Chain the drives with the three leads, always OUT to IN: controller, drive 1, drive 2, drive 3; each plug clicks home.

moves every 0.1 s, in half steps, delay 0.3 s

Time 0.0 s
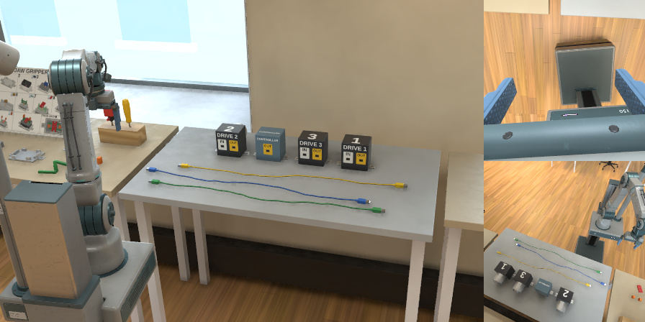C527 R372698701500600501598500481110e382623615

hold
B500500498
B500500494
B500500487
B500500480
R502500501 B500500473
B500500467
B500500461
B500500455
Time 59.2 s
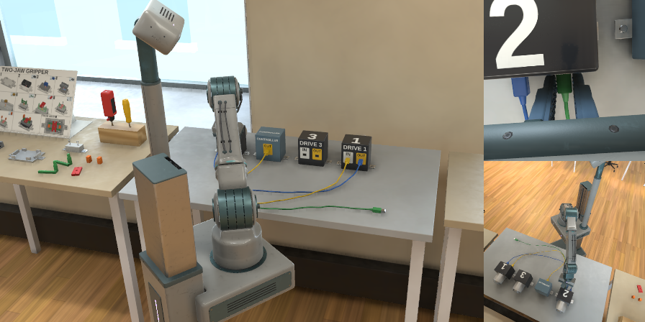C527 R477756769510595530595500469032e477660673

R494472476
R504456452500504500500
R528452429500514500500
R561460419500524500500
R585476418500530500500
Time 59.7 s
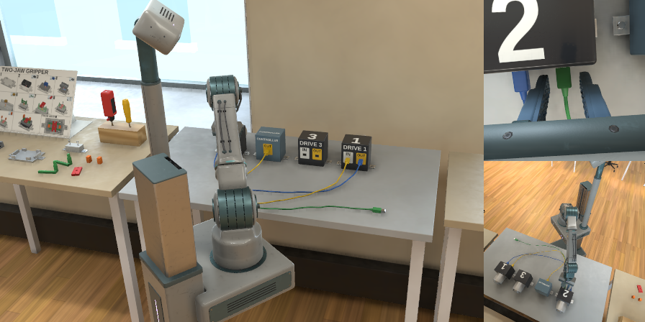C527 R476754768510595530595500468033e477658672

R599492421500534500500
R603498421500536500500
R601500420500538500500
R601500420500538500500
R600500422498538499500
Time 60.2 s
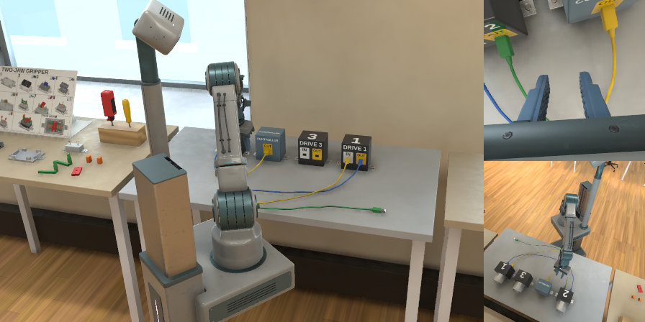C527 R491746749516595528587500450033e480643658

R600500422498536499500
R601500420501536498500
R601500420501536498500
R600500422501536498500
R600502422498536499500
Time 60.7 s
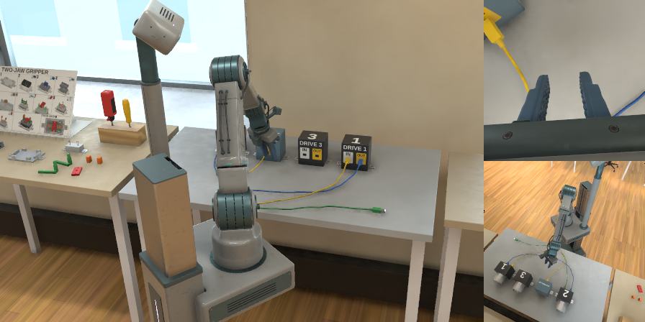C527 R516746728524595522567500425033e484636648

R600500422498538499500
R599500419500538500500
R599500419501536498500
R599500419501536498500
R599500421498536499500
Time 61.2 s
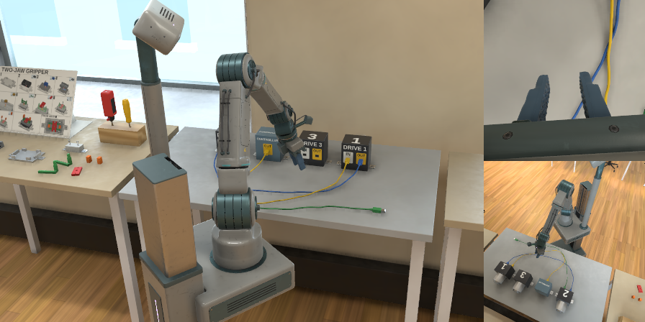C527 R541746708530594513540500408033e490633643

R599502421498536499500
R599506419500536500500
R599510419501536498500
R596514422501536498500
R592520427498536499500
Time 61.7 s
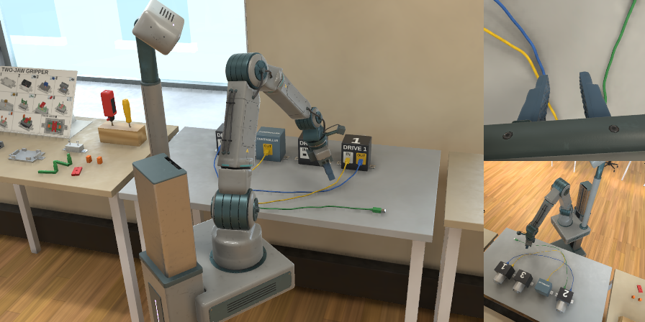C527 R565746688533594503509500400033e498633641

R578522434498532499500
R561520449500524500500
R536512469501516498500
R516504487
hold
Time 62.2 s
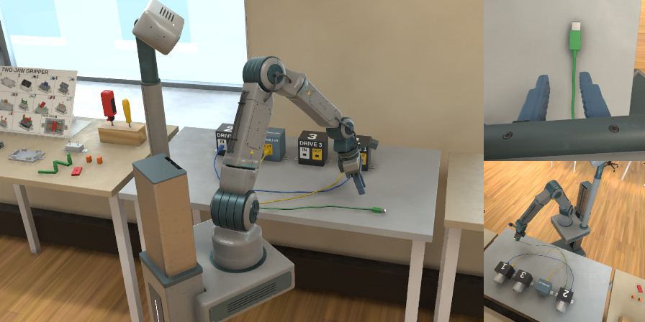C527 R588751668533594493478500402033e510637643

R500498500
hold
hold
hold
R507520499500502500500
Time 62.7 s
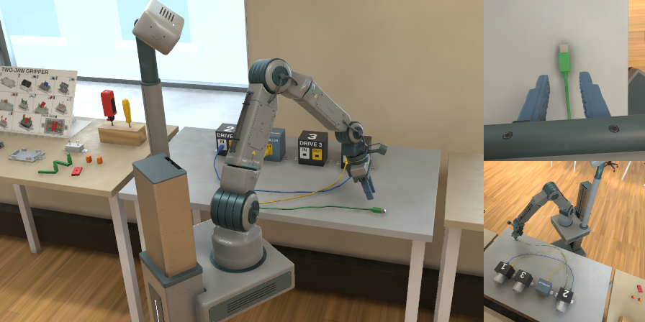C527 R593752664533594491472500404033e513639644

R515540495500504500500
R519554495500506500500
R519552497500504500500
R512544496
R510536497
R505520498
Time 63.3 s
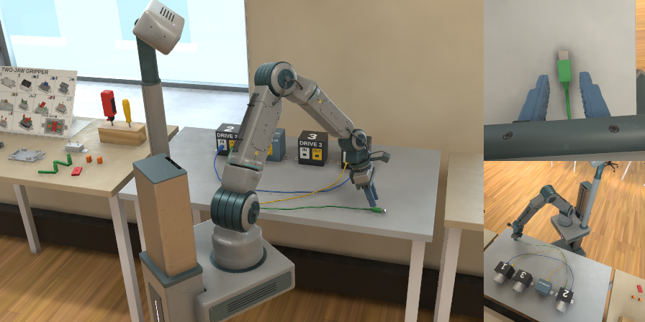C527 R596761663533594489469500405033e518644649

hold
hold
R500500500500500500467
hold
hold
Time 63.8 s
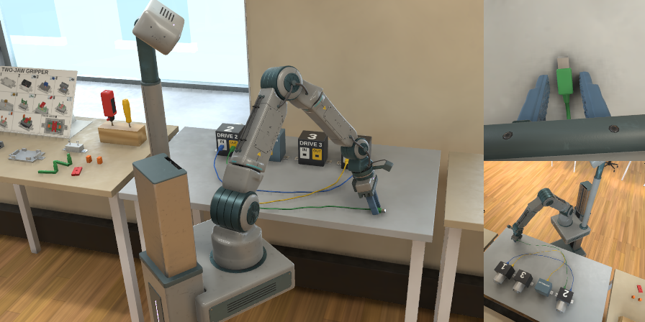C527 R598766663533594489468500405033e521647651

hold
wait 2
R497474503500496500500
R491446511500490500500
R476418527500474500500
R460414546500460500500
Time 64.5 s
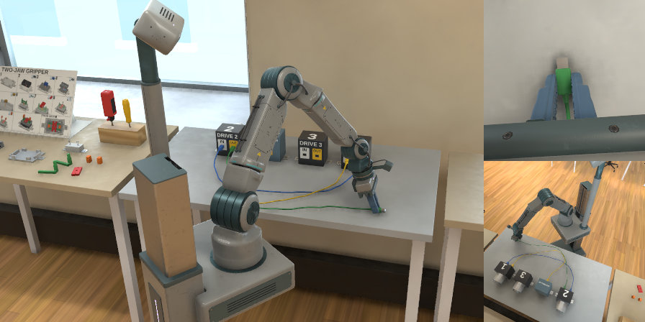C527 R598766663533594489468500405015e521647651

R442434569500448500500
R426466587499444502500
R418490596499442502500
R415498599501442503500
R414502597501444503500
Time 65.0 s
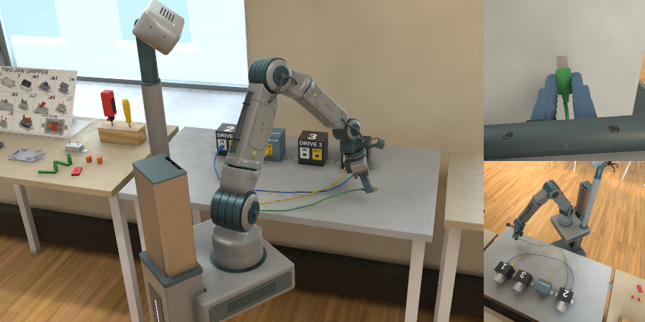C527 R589748674534594500499500400015e510636640

R414504597499444502500
R416504598500442500500
R414502597502442501500
R414500597501444503500
R414502597499444502500
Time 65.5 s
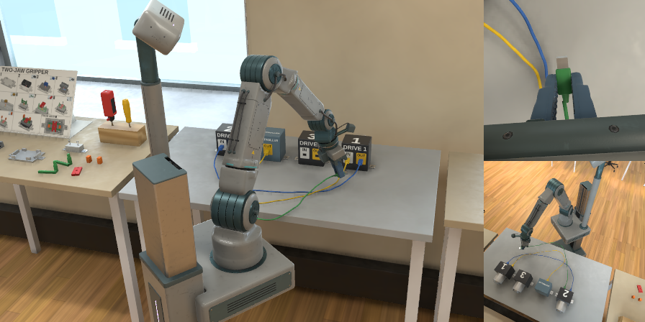C527 R570748697530594514542500409015e506635641

R416504596499442502500
R425508590502442501500
R447518582502448501500
R470528574499458502500
R491532559499474502500
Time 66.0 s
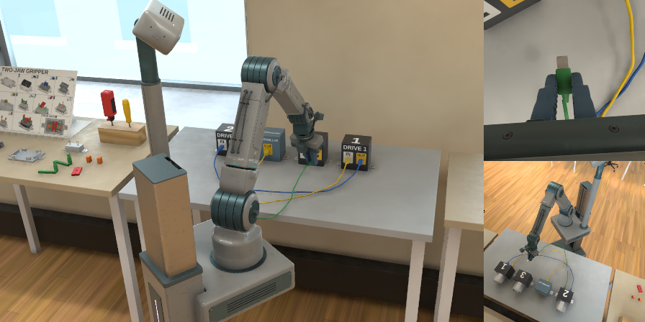C527 R548749721520595526581499441015e507638645

R504530543502488501500
R504518521
R503508508
hold
hold
